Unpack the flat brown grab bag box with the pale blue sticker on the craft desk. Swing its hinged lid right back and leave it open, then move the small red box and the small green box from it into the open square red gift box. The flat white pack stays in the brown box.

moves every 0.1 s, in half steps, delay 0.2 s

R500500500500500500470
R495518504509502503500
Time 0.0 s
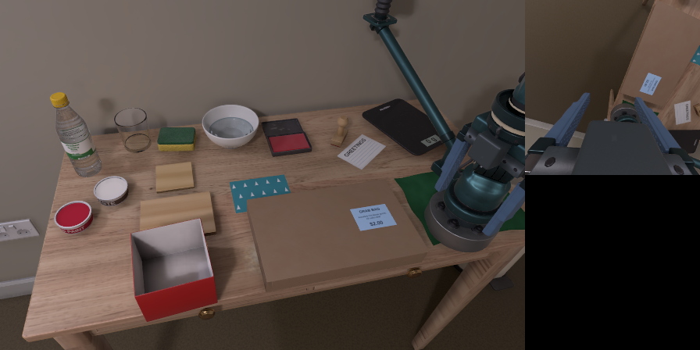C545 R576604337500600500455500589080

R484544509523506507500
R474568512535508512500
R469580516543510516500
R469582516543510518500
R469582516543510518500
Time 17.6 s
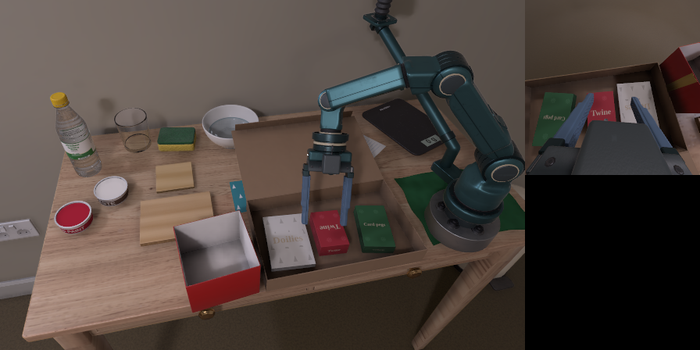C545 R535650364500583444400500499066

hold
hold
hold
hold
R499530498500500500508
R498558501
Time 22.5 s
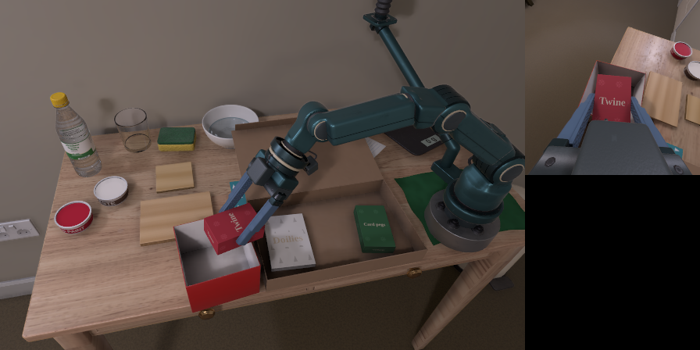C545 R487635348444578471453499588060

hold
hold
hold
hold
R498532501501500497500
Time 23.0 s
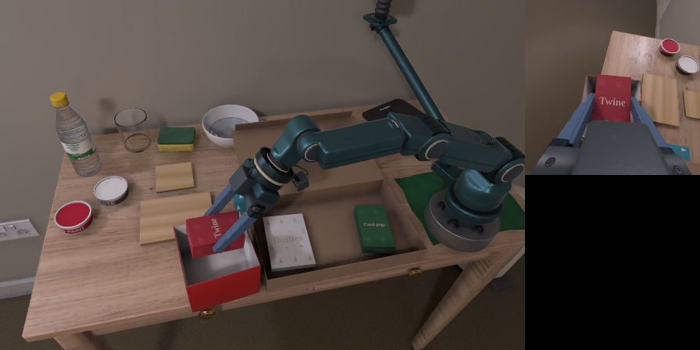C545 R480635345440577479467500594060

R498566501503500495500
R498598501503500491500
R498606501503500491500
R498600501503500491500
R500588500503500491500
R500570500
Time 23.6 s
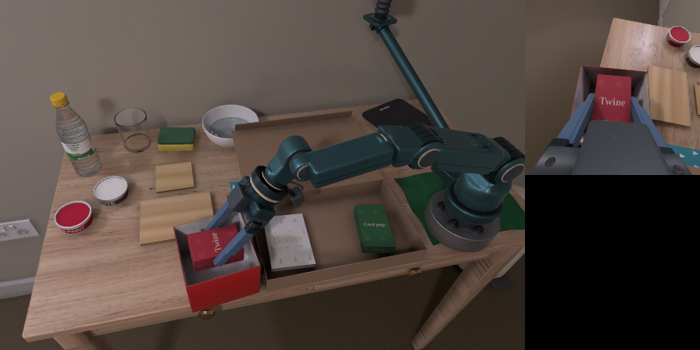C545 R480648345443580480467500594060

R500554500503500495500
R500532500
R500514500501500497500
R500504500
hold
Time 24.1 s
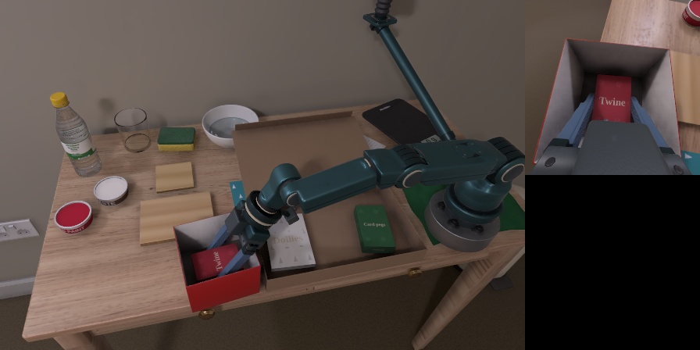C545 R480663346447583481467500594060

hold
hold
R500500500500500500517
hold
hold
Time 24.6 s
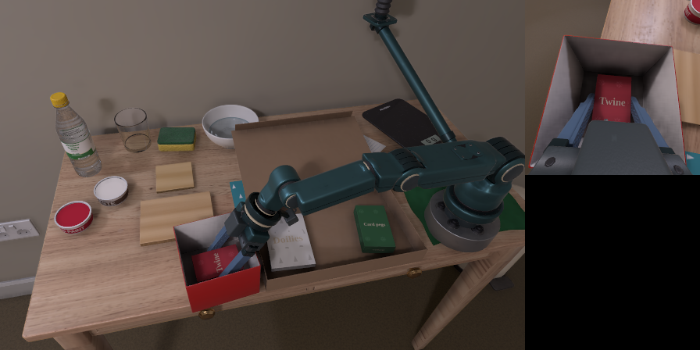C545 R480663346447583482467500594060

hold
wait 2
R507466502
R514432506
R524396509
R533384513500498500500
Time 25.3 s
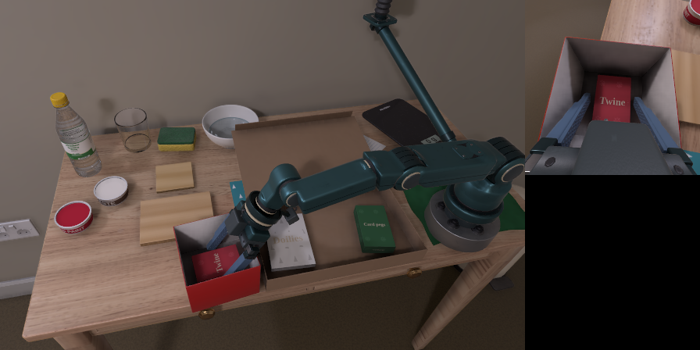C545 R480661346447583482467500594077

R547400515498488501500
R562428518498478501500
R578458522498468501500
R592478526498460501500
R601494529496456501500
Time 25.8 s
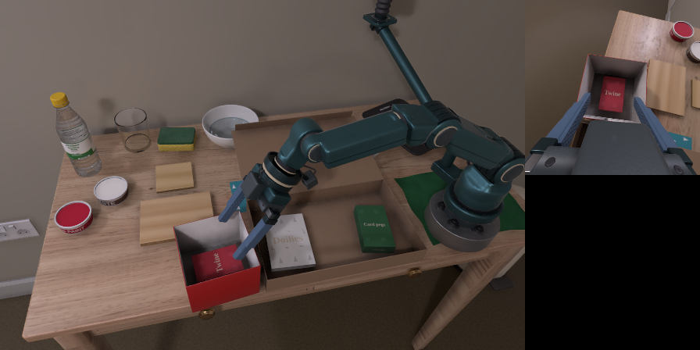C545 R489641349448582477460500592077

R606506532496452501500
R608516531496452501500
R610522531496452501500
R610526531496452501500
R610528531496450501500
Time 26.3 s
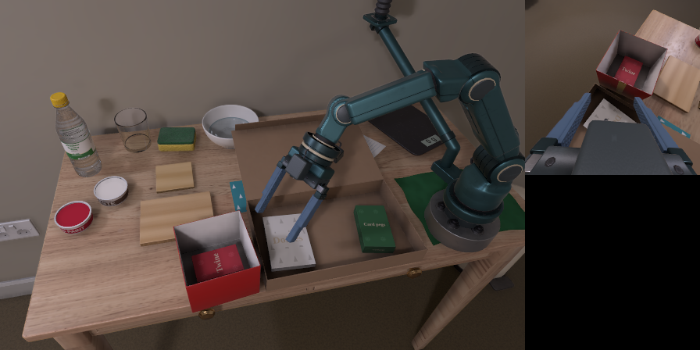C545 R510640355457581460433501574077

R608528531498450501500
R608528531498450501500
R608530531496452501500
R611530532496452501500
R611530532496450501500
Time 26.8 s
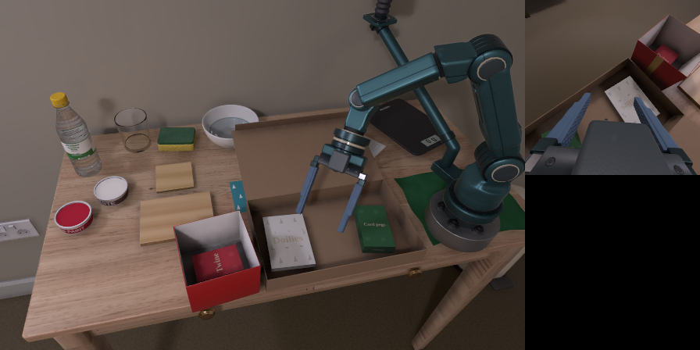C545 R533645362472579446411501546077

R611528532496450501500
R609530533497450499500
R609528533497452499500
R588524527498460501500
R556514518
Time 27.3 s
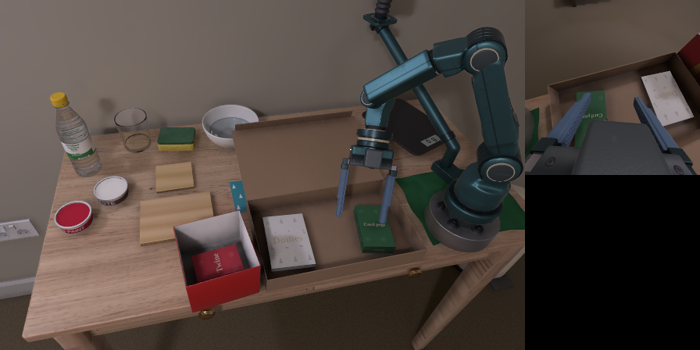C545 R555651368491577437401500513077

hold
hold
hold
hold
R500530500
R500560500
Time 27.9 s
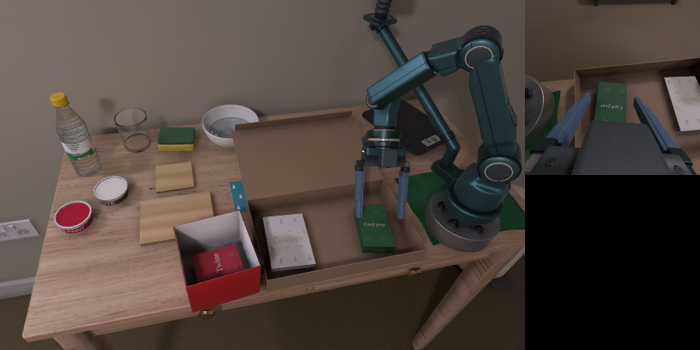C545 R565654371500577436400499500077

R500574500
R500566500
R500542500
hold
hold
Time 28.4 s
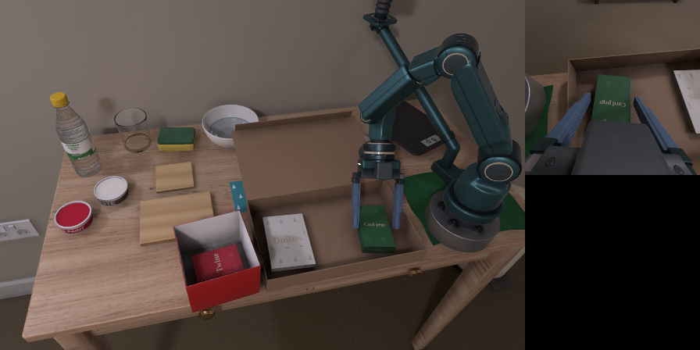C545 R565664371500576435400500500077

hold
hold
R500500500499500498497
R500500500499500498496
R500500500500500500497
hold
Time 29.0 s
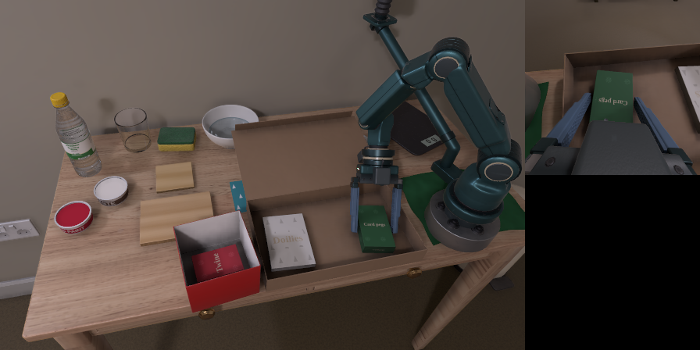C545 R565666371500577436400500500074

R500500500500500500497
hold
R500500500500500500497
hold
R500500500500500500497
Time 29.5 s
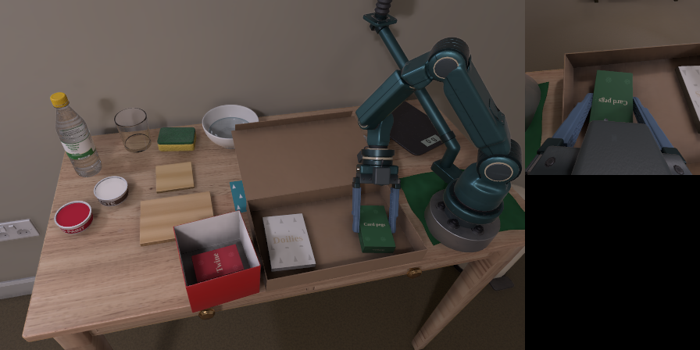C545 R565666371500577436400500500068

hold
R500484500
R500458500
R489432497500506500500
R468416491500518500500
R440416481500532500500
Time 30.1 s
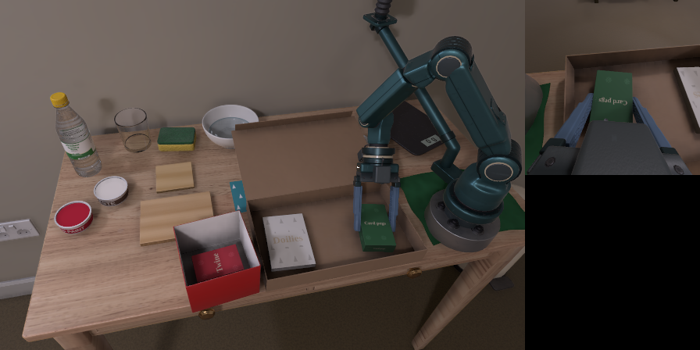C545 R565664371500576436400500500065

R413426471500542500500
R394440464500546500500
R386450462498548501500
R382454464498548501500
R382456464498550501500
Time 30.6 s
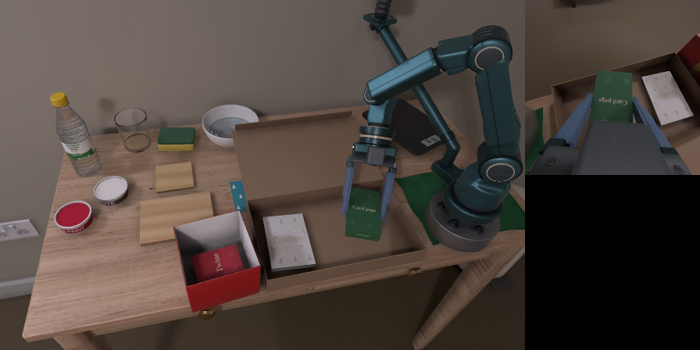C545 R552648367487577438402500521065

R380460464498550501500
R379468462499550503500
R377478463499550503500
R375488464501550502500
R375496464500550500500
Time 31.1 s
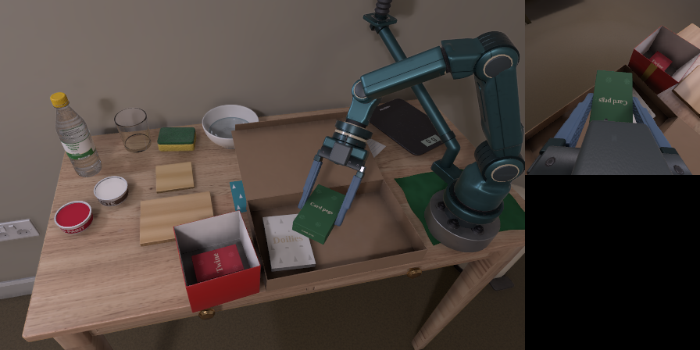C545 R527639360466577446415501553065

R375500464501550502500
R375502464499550503500
R374502464499550503500
R385502469499546503500
R404502474501538502500
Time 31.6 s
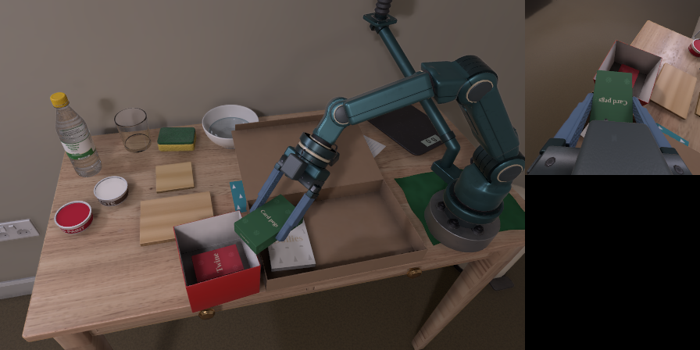C545 R502638352450577461439500579065

R423502480501532502500
R436504484501526502500
R457504490501518502500
hold
hold
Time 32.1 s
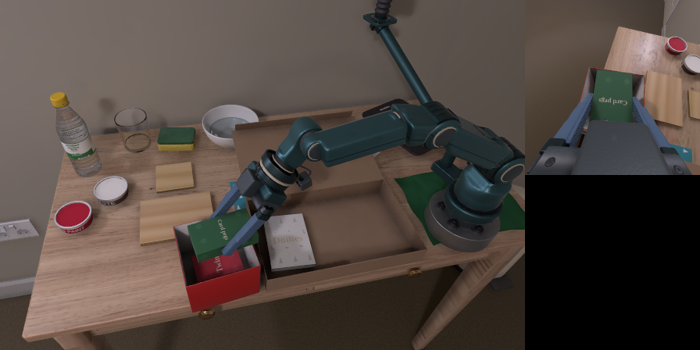C545 R482638346441577476463500593065

hold
hold
R500532500
R500564500
R500586500
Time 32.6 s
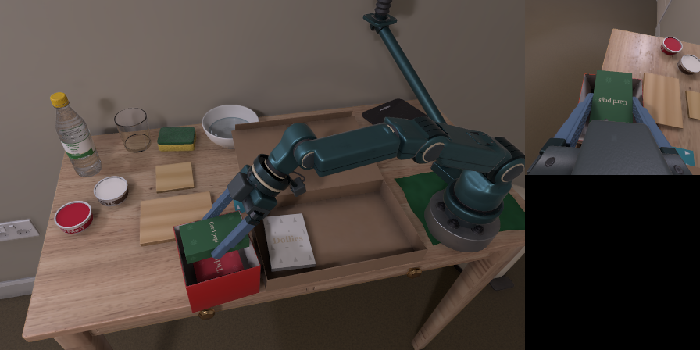C545 R479639345440577479467500594065

R500584500
R500570500
R500554500
R500532500
R502516499
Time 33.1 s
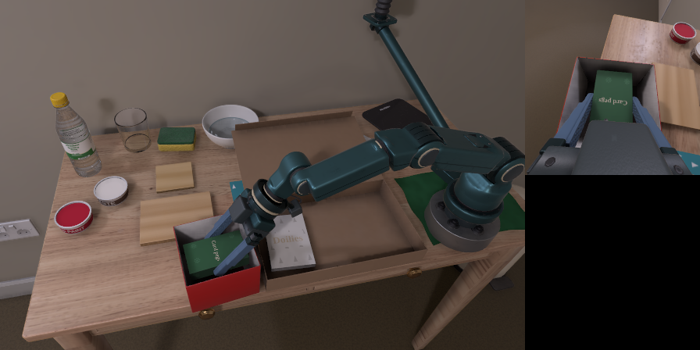C545 R479654345439577479467500594065

hold
hold
hold
R500500500500500500515
hold
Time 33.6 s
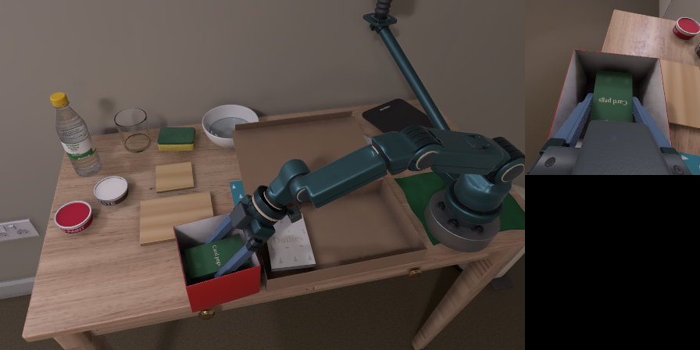C545 R479657345439577479467500594065

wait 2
R503496501
R510470505
R519442509
R528418510501500497500
R538412513501500496500
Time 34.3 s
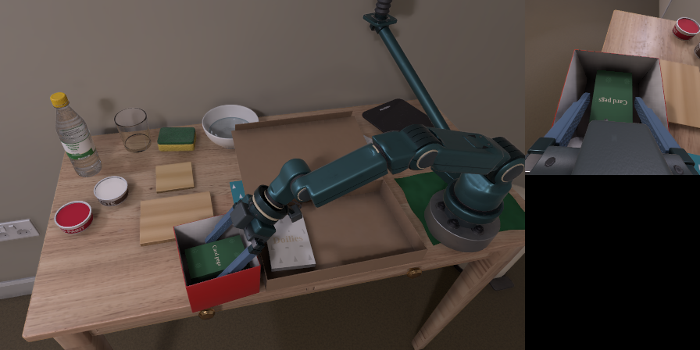C545 R480656345439577479467500594080

R552422517502500493500
R568440523503500491500
R582466529505500488500
R589488531504500486500
R578520528504500486500
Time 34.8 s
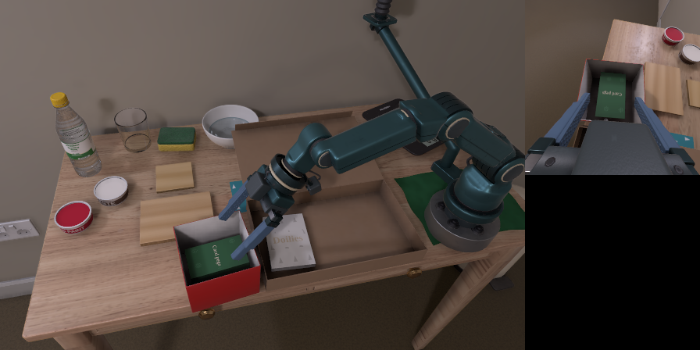C545 R489640349442579479467500594080

R557548520505500488500
R528570510505500488500
R504574501503500491500
R495554497502500493500
R495528497
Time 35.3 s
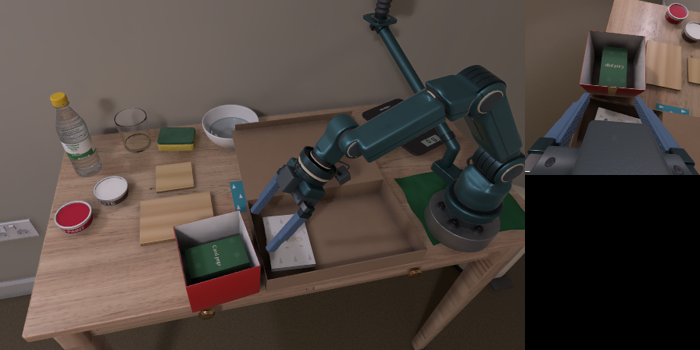C545 R503644354449584482467500594080

hold
R500502500
hold
hold
R488502495
R476504491
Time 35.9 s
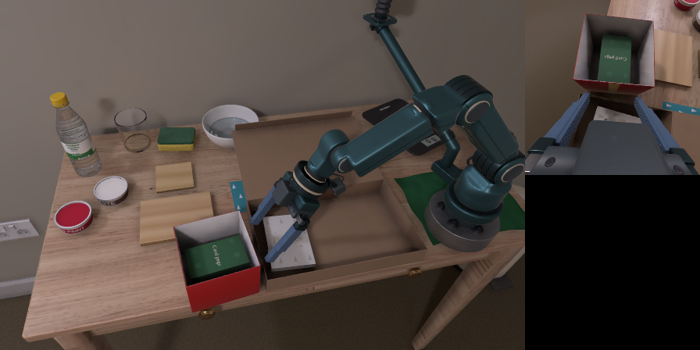C545 R502651353451586483467500594080

R469504489
R467504489499502503500
R463502489497502505500
R454500487497502509500
R448500487497502511500
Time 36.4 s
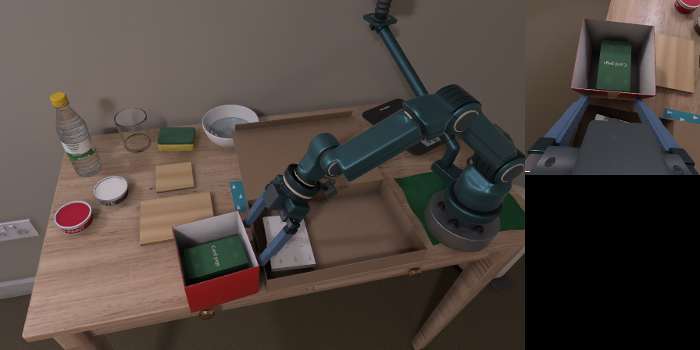C545 R497652352451585483467500594080

R441500487497504511500
R441500485495504512500
R443500486495504512500
R452500488497502511500
R460500492499502509500
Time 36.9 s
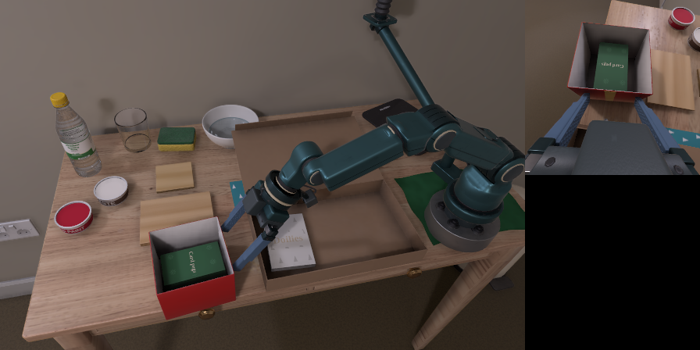C545 R486652349444581482469500595080

R475500493
R486500496
hold
hold
hold
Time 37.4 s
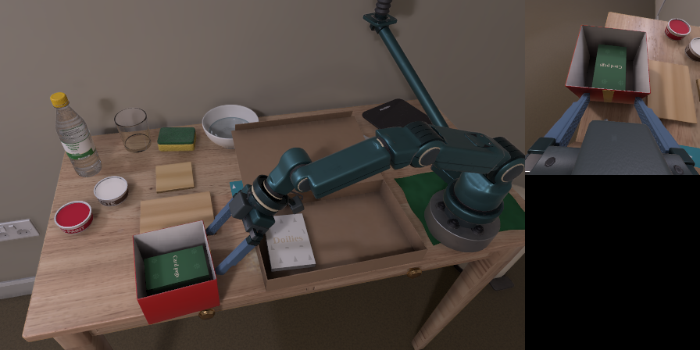C545 R479652347440578482470500595080

R521482506
R542464512
R555434516
R553414517
R544398513
R535400512
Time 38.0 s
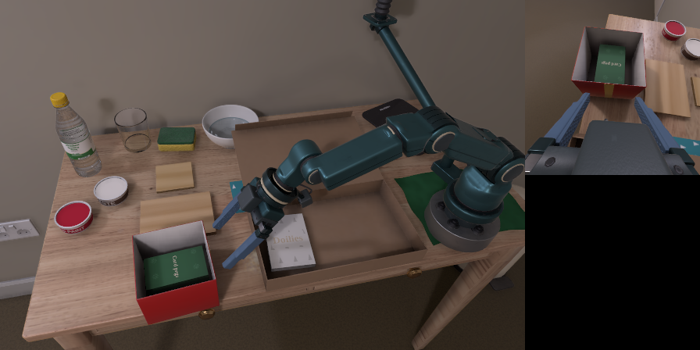C545 R484647349440578482470500595080

R523428507
hold
hold
hold
hold
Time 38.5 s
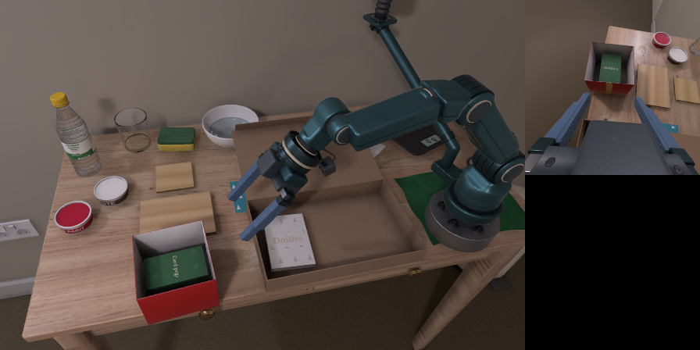C545 R491629351440578482470500595080

hold
hold
hold
hold
hold
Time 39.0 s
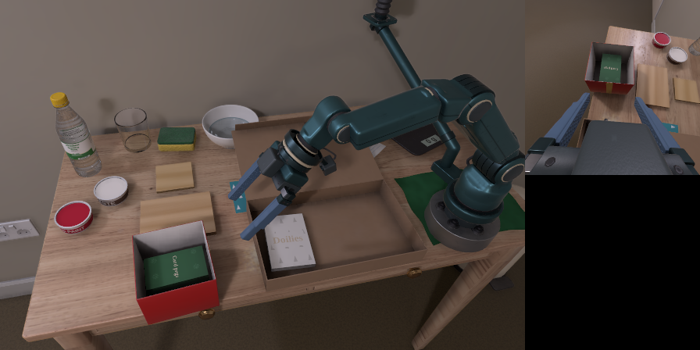C545 R491629351440578482470500595080

hold
hold
hold
hold
hold
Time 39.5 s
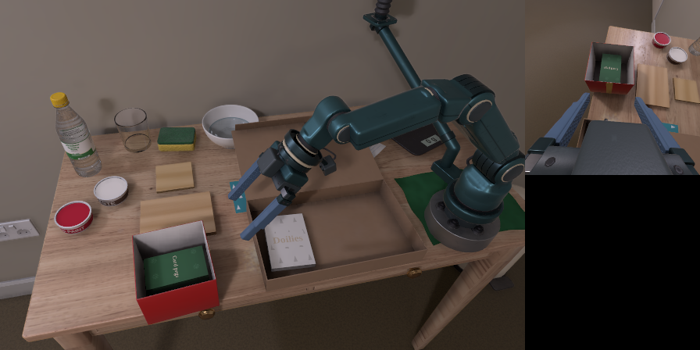C545 R491629351440578482470500595080

done
